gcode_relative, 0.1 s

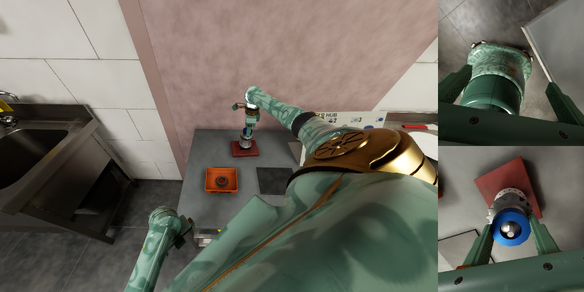R 429 -594 161, -1 0 -100, 63 -78 0, 51. L 284 -28 44, 0 0 -100, 0 -100 0, 110. Base. Camera 93 -55 696, 50 -47 -73, -69 -73 0

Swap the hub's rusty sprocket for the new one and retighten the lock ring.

T1 G91 G1 X0.0 Y0.0 Z0.0 A0.0 B0.0 C0.0 S63.4
